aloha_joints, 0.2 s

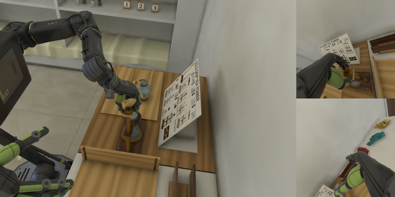R joints 62 102 -26 113 -85 58 -68, 442 -417 1306, 70 65 -29, 57 -75 -33, 96, tips 15 -12 123, 21 106 124, 4 106 125, -13 107 122, -28 104 102. L joints 107 1 -97 77 71 -92 98, 549 -45 1075, 1 0 -100, -92 -40 -1, 31, tips 15 -24 124, 24 -70 126, 6 -70 126, -10 -40 66, -21 -39 59. Torso joints 430. Base. Camera 607 -656 1699, 2 73 -68, 100 4 7
[1.864, 0.023, -1.700, 1.340, 1.238, -1.606, 1.712, 0.33, 0.015, -0.024, 0.124, 0.024, -0.070, 0.126, 0.006, -0.070, 0.126, -0.010, -0.040, 0.066, -0.021, -0.039, 0.059, 1.080, 1.780, -0.457, 1.977, -1.492, 1.004, -1.181, 1.00, 0.015, -0.012, 0.123, 0.021, 0.106, 0.124, 0.004, 0.106, 0.125, -0.013, 0.107, 0.122, -0.028, 0.104, 0.102, 0.430, 0.000, 0.000, 0.000]

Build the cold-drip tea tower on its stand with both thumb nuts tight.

[1.851, -0.070, -1.699, 1.195, 1.276, -1.750, 1.872, 0.22, 0.015, -0.029, 0.124, 0.024, -0.065, 0.125, 0.006, -0.064, 0.126, -0.010, -0.040, 0.066, -0.021, -0.039, 0.059, 1.079, 1.778, -0.452, 1.979, -1.495, 1.007, -1.178, 1.00, 0.015, -0.012, 0.123, 0.021, 0.106, 0.124, 0.004, 0.106, 0.125, -0.013, 0.107, 0.122, -0.028, 0.104, 0.102, 0.430, 0.000, 0.000, 0.000]
